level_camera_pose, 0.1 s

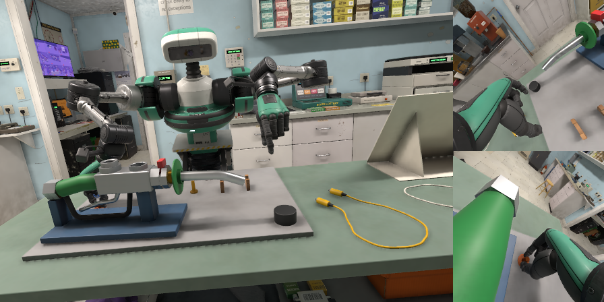R -394 298 672, 0 100 1, -95 0 31, 4, tips 15 30 125, 16 54 126, 7 44 74, -10 40 66, -22 39 59. L 96 170 670, 0 100 -1, -3 1 100, 52, tips 15 0 124, 15 -92 125, 6 -43 74, -10 -41 66, -22 -39 60. Base. Camera 329, -2 26 97, 100 9 0
R401575418500600501405500531004t500500500i500500500m500500500r500500500l500500500 L524543418500600499497501600052t500500500i500500500m500500500r500500500l500500500 B500500500

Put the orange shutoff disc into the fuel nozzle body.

R401575418500600501405500531000t501509497i502490496m500500497r500500497l501501498 Lt500499500l500500499
